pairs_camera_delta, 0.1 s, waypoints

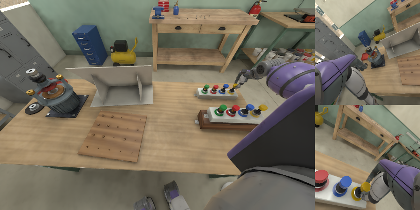R 506 -128 674, 1 60 80, 30 -76 57, 15, tips 15 25 124, 15 66 125, 7 45 63, -10 43 56. L -456 76 115, 0 60 80, 41 73 -55, 96, tips 15 12 123, 21 -106 124, 4 -106 125, -12 -107 122. Base. Head -24 53. Camera 567, 0 -60 -80

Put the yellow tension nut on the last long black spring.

R: position x=+0 y=+0 z=+0 grip=+1 thumb thumb_x=+0 thumb_y=+0 thumb_z=+0 index index_x=+0 index_y=+2 index_z=+0 ring ring_x=+0 ring_y=+0 ring_z=+0 | L: position x=+1 y=+1 z=+0 rotation rx=-0.1 ry=+0.0 rz=+0.1 | base forward=+0 left=+0 turn_left=-0.1 | head pan=-0.1 tilt=+0.0
